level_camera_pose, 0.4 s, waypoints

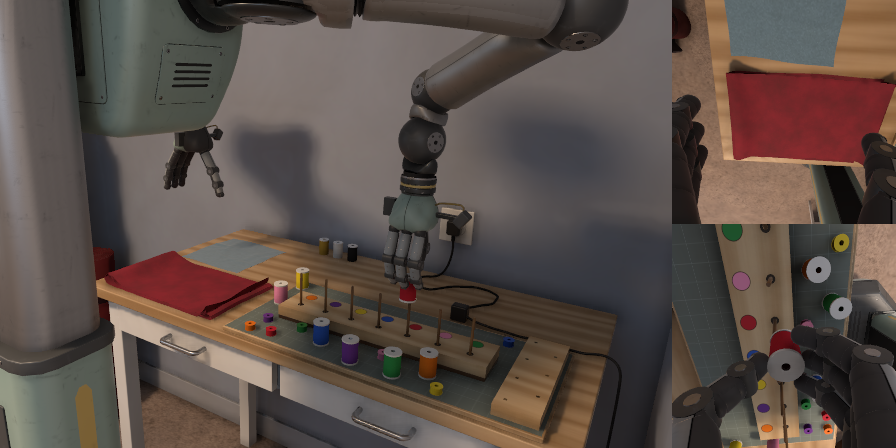R 139 346 874, -2 100 -4, -51 -4 -86, 24, tips 0 -21 145, 23 15 146, 0 21 147, -23 15 146. L -326 288 1270, 0 100 0, 85 0 -53, 126, tips 0 76 145, 23 -74 147, 0 -74 147, -23 -74 147. Base. Camera 501, 1 28 96, 100 -3 0
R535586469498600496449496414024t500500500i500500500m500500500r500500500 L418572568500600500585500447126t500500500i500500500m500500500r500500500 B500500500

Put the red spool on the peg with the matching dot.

R536588471498600496449496414010t500505498m500490497
